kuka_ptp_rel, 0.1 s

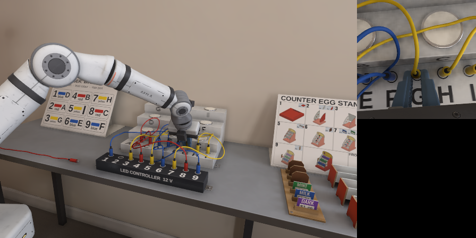R joints -30 40 75 30 42 -59, 654 430 71, 19 50 -84, 94 -34 0, 11. Torso joints 314. Base. Camera 584 -418 427, 4 96 -29, 100 -3 3

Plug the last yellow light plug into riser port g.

PTP_REL {A1 -0.04, A2 0.41, A3 0.35, A4 0.39, A5 -0.64, A6 -0.50}
GRIP(0.0)
